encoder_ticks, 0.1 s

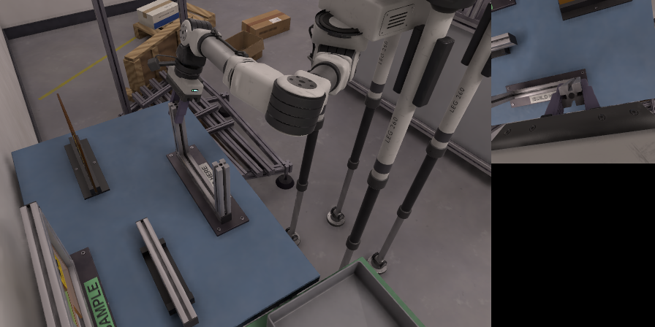R joints -42 106 83 133 -85 -85 86, 625 -155 175, 36 0 -93, 2 -100 0, 30. Torso joints 679. Base. Camera 867 623 823, -35 -59 -72, -87 50 1
1573,3249,2994,3564,1081,1075,3022,30,679,0,0,2048

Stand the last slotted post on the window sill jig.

1572,3247,2995,3563,1079,1076,3024,42,678,0,0,2048
